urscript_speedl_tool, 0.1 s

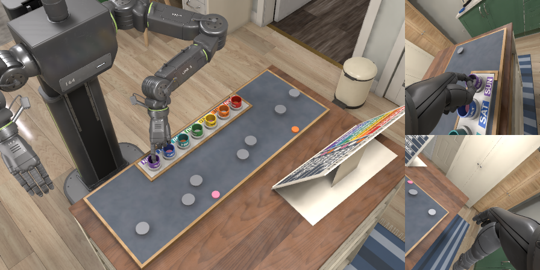R -412 796 531, 0 100 0, 67 0 -74, 81, tips 13 -10 103, 18 89 104, 3 90 105, -11 90 102, -24 88 86. L -175 1041 796, 0 99 15, -1 -15 99, 0, tips 27 -65 79, 24 -92 102, 5 -33 54, -8 -32 49, -18 -32 46. Camera 1106, -2 78 63, 100 3 0

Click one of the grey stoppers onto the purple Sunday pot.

speedl(in_tool([0.005, -0.004, -0.003, 0.00, 0.00, 0.00]), a=5) # right
rq_move(0) # right
set_thumb([0.000, 0.000, 0.000]) # right
set_index([0.000, 0.000, 0.000]) # right
set_middle([0.000, 0.000, 0.000]) # right
set_ring([0.000, 0.000, 0.000]) # right
set_little([0.000, 0.000, 0.000]) # right
speedl(in_tool([-0.004, -0.002, 0.005, 0.00, 0.00, 0.00]), a=5) # left
rq_move(255) # left
set_thumb([0.000, 0.000, 0.000]) # left
set_index([0.000, 0.000, 0.000]) # left
set_middle([0.000, 0.000, 0.000]) # left
set_ring([0.000, 0.000, 0.000]) # left
set_little([0.000, 0.000, 0.000]) # left
